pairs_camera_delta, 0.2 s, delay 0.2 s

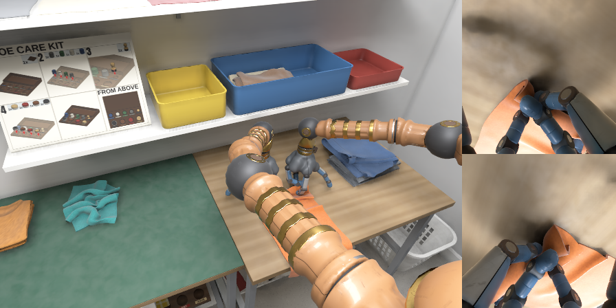R 278 146 1242, -4 85 52, 13 52 -84, 4, tips 0 -6 176, 139 0 161, 0 18 178, 21 0 142. L 127 154 1229, 6 82 57, -13 -56 82, 4, tips 0 2 174, 139 0 161, 0 -21 180, 20 0 143. Base. Camera 920, 1 -77 -64

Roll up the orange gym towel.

R: position x=-6 y=-18 z=+11 rotation rx=+9.4 ry=-5.7 rz=-1.9 grip=-4 thumb thumb_x=+0 thumb_y=+14 thumb_z=-9 index index_x=+0 index_y=+0 index_z=+0 middle middle_x=+0 middle_y=-13 middle_z=-6 ring ring_x=+0 ring_y=+0 ring_z=+1 | L: position x=-3 y=-8 z=+0 rotation rx=+8.1 ry=-5.8 rz=-2.5 grip=-4 thumb thumb_x=+0 thumb_y=-7 thumb_z=-5 index index_x=+1 index_y=+0 index_z=+0 middle middle_x=+0 middle_y=+14 middle_z=-7 ring ring_x=+0 ring_y=+0 ring_z=+0 | base forward=+0 left=+0 turn_left=+0.0
